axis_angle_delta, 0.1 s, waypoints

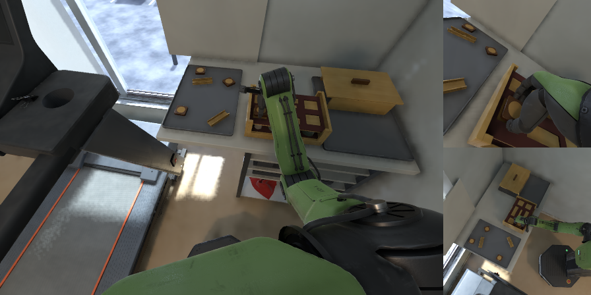R 561 -292 99, -1 0 -100, 87 -49 -1, 45, tips 15 16 124, 23 76 126, 7 77 125, -10 42 56. Base. Camera 118 -18 601, 52 -14 -84, -26 -97 0

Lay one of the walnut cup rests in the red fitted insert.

position: 0.0 0.2 -0.2; rotation: -0.69 -0.57 0.45 0.4; gripper: 3.2; thumb: 0.1 1.4 -0.2; index: -0.1 -0.8 -0.1; middle: 0.0 -0.7 -0.2; ring: 0.0 0.0 0.0
base: 0.0 0.0 0.0
